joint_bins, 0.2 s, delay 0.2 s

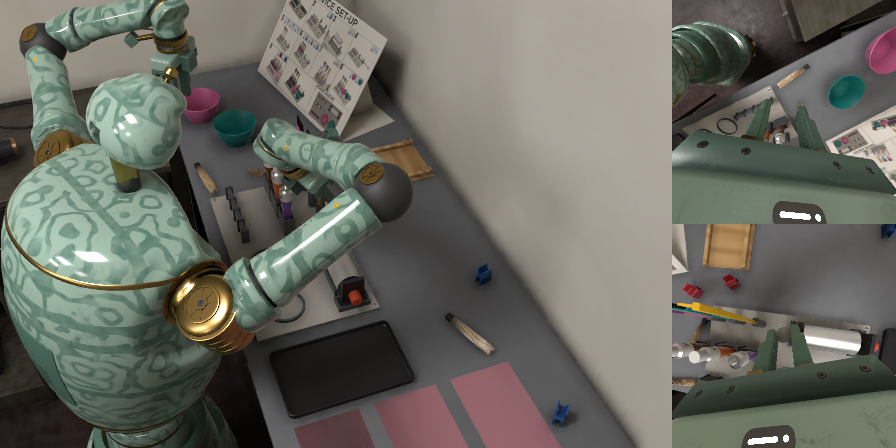R joints 127 18 -106 118 -128 93 -104, 476 -34 172, 50 -2 -87, -4 -100 0, 20. L joints 140 70 -101 118 -117 136 118, 383 333 263, 0 0 -100, 87 48 0, 36. Torso joints 272. Base. Camera -234 -864 1160, 47 53 -70, 75 -66 0

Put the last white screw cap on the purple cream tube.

126 108 130 117 127 125 129 22 128 128 128 128 128 128 128 82 128 128 128 128
